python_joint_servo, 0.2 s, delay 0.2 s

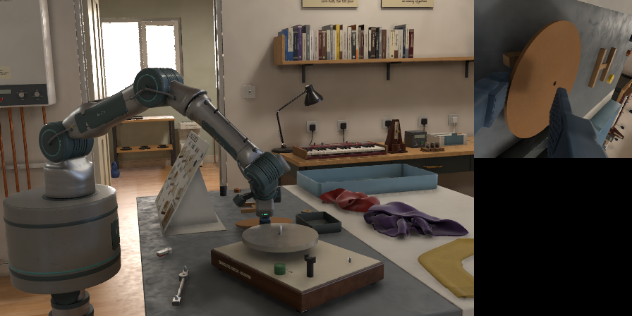R joints 39 61 68 43 81 -46, 608 -250 65, 16 74 -65, 13 64 76, 44. Torso joints 152. Base. Camera 309 -1601 460, 16 97 -16, 99 -17 -3
arm.servo_j([0.679, 1.069, 1.194, 0.757, 1.416, -0.811])
arm.gripper.move(0.044)
torso.move(0.152)
base.move(0.000, 0.000, 0.000)

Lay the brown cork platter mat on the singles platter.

arm.servo_j([0.681, 1.071, 1.192, 0.759, 1.419, -0.815])
arm.gripper.move(0.000)
